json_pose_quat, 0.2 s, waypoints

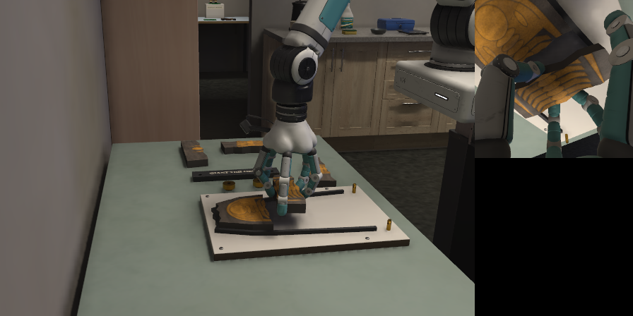R 525 217 920, 0 -1 -100, -100 4 0, 48, tips 0 -32 146, 89 -29 145, 19 26 146, -18 26 147, -89 -29 145. Base. Camera 778 1144 1332, -15 -93 -34, -99 16 1
{"arm": {"position": [0.525, 0.217, 0.920], "rotation": [0.001, 0.693, -0.721, 0.003], "gripper": 0.048, "thumb": [0.000, -0.032, 0.146], "index": [0.089, -0.029, 0.145], "middle": [0.019, 0.026, 0.146], "ring": [-0.018, 0.026, 0.147], "little": [-0.089, -0.029, 0.145]}, "base": [0.000, 0.000, 0.000]}

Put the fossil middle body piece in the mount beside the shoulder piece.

{"arm": {"position": [0.518, 0.232, 0.916], "rotation": [-0.001, 0.724, -0.690, 0.000], "gripper": 0.033, "thumb": [0.000, -0.014, 0.138], "middle": [0.012, 0.013, 0.140], "ring": [-0.011, 0.010, 0.140], "little": [-0.089, -0.030, 0.145]}}
